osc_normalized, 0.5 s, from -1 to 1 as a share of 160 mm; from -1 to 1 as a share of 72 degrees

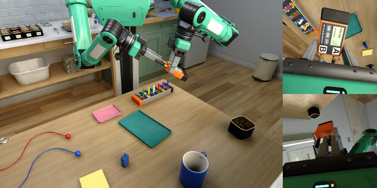R 517 185 1082, 1 86 -51, -99 6 8, 8. L 534 237 1055, 1 -27 -96, 100 -1 1, 59. Camera 1234 121 1372, -84 0 -54, -1 100 1

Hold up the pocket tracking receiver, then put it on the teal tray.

[0.000, -0.003, -0.001, 0.001, -0.056, 0.036, 0.59, 0.000, 0.000, 0.000, 0.000, 0.000, 0.000, 0.10]
